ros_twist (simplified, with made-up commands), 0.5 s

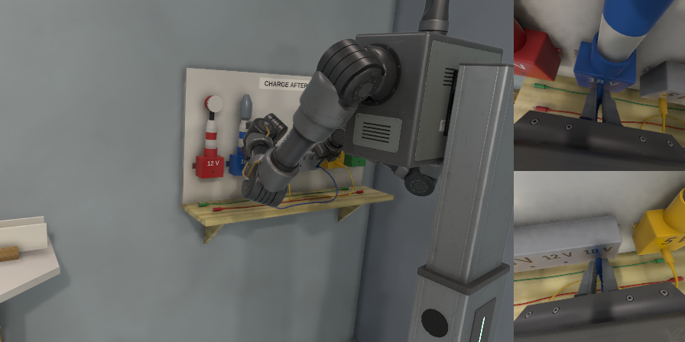R 596 -260 132, 68 -17 -71, -10 -99 14, 11. L 638 41 132, 64 -10 -76, -16 -99 0, 11. Base. Camera -492 957 446, 75 -63 -22, -63 -77 6

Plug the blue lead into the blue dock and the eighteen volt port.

right_twist: {linear: {x: 0.020, y: -0.003, z: 0.001}, angular: {x: 0.00, y: 0.00, z: 0.00}}
right_gripper: {position: 0.000}
left_twist: {linear: {x: 0.020, y: -0.002, z: 0.000}, angular: {x: 0.00, y: 0.00, z: 0.00}}
left_gripper: {position: 0.000}
cmd_vel: {linear: {x: -0.001, y: 0.000}, angular: {z: 0.000}}
